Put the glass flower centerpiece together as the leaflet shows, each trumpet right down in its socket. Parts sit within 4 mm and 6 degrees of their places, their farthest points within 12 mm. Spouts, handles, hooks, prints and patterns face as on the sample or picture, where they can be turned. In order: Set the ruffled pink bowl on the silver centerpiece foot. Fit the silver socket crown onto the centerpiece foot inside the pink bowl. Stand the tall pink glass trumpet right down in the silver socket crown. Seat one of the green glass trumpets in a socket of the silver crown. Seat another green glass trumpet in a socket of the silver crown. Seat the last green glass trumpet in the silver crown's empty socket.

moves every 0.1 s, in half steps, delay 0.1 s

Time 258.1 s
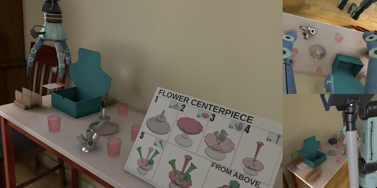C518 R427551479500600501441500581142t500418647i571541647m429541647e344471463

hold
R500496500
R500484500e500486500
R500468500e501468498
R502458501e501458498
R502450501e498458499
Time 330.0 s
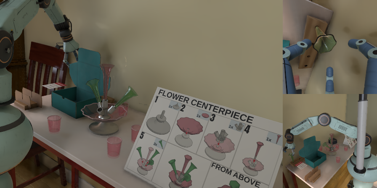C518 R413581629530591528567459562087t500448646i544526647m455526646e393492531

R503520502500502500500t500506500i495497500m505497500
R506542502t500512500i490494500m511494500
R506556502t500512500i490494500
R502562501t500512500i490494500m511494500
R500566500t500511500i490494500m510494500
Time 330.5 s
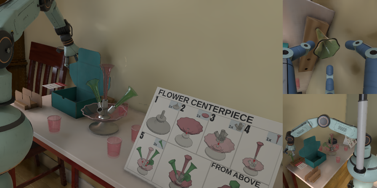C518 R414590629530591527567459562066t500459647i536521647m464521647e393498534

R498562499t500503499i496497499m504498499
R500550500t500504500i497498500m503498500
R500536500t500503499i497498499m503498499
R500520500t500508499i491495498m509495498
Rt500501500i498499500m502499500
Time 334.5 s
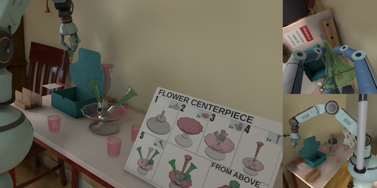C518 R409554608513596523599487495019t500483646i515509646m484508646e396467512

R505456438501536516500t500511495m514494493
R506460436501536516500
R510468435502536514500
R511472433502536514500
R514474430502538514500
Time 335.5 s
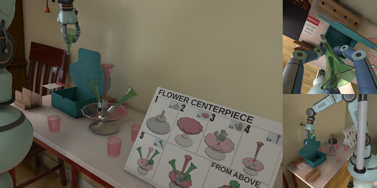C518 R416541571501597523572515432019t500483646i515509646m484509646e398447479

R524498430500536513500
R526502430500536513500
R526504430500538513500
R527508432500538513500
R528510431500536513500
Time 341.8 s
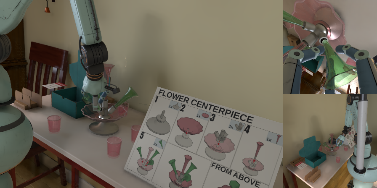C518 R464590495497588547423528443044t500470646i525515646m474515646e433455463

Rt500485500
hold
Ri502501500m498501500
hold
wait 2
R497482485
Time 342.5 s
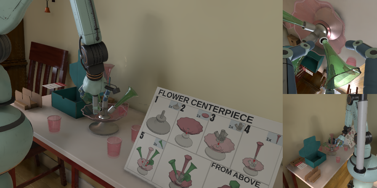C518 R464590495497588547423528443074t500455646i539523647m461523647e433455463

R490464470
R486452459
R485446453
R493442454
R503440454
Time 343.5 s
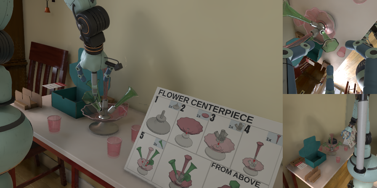C518 R467561474497588547423528443074t500455646i539523647m461523647e409444453

R502496497
hold
R502500501
hold
hold
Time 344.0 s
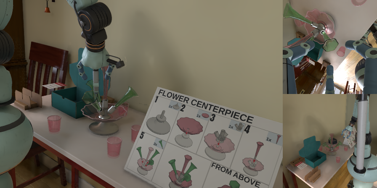C518 R467561473497588547423528443074t500455646i539523647m461523647e409444453

hold
hold
hold
hold
hold
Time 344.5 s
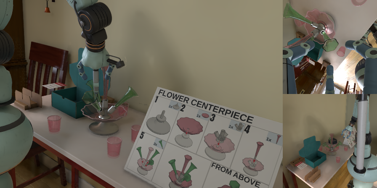C518 R467561474497588547423528443074t500455646i539523647m461523647e409444453

done
